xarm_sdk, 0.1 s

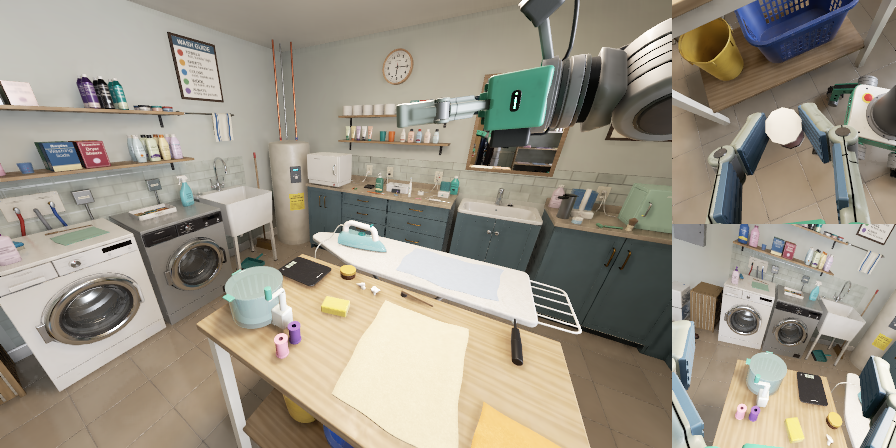R 426 -251 1537, 82 57 -10, 58 -81 8, 116. L 295 241 998, 30 -64 -71, -91 -42 0, 27. Base. Head -20 22. Camera 130 -31 1522, 87 -31 -38, -34 -94 0
right.set_servo_cartesian([426.2, -251.1, 1536.6, 139.2, -82.7, 75.9])
right.set_gripper_position(850)
left.set_servo_cartesian([294.9, 240.7, 997.5, -180.0, -45.1, -64.9])
left.set_gripper_position(195)
base.move(0.0, 0.0, 0.0)
head.move(-19.7, 22.4)

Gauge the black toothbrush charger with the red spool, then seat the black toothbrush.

right.set_servo_cartesian([425.1, -251.5, 1536.9, 138.9, -82.7, 76.2])
left.set_servo_cartesian([294.3, 240.5, 997.7, -179.9, -45.0, -65.0])
left.set_gripper_position(0)
base.move(0.2, -0.1, 1.6)
